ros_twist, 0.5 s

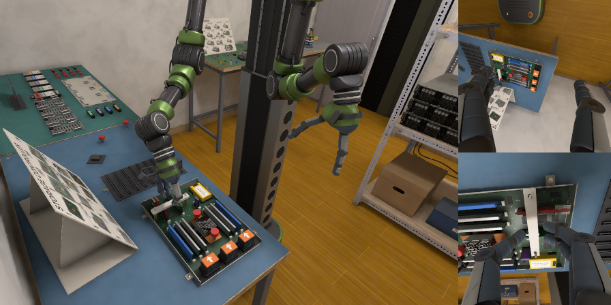R 510 127 75, -1 0 -100, -8 -100 0, 28, tips 0 -24 145, 12 22 147, -12 22 147. L 258 435 304, 18 -26 -95, 4 97 -25, 126, tips 0 75 146, 12 -74 147, -12 -74 146. Base. Camera 872 681 702, -62 -55 -57, -70 71 7

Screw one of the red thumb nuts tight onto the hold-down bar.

right_twist: {linear: {x: -0.009, y: -0.214, z: 0.035}, angular: {x: 0.02, y: -0.05, z: 1.24}}
right_gripper: {position: 0.036}
right_thumb: {thumb_x: 0.000, thumb_y: 0.000, thumb_z: 0.000}
right_index: {index_x: 0.000, index_y: 0.000, index_z: 0.000}
right_middle: {middle_x: 0.000, middle_y: 0.000, middle_z: 0.000}
left_twist: {linear: {x: 0.000, y: 0.000, z: 0.000}, angular: {x: 0.00, y: 0.00, z: 0.00}}
left_gripper: {position: 0.126}
left_thumb: {thumb_x: 0.000, thumb_y: 0.000, thumb_z: 0.000}
left_index: {index_x: 0.000, index_y: 0.000, index_z: 0.000}
left_middle: {middle_x: 0.000, middle_y: 0.000, middle_z: 0.000}
cmd_vel: {linear: {x: 0.000, y: 0.000}, angular: {z: 0.000}}
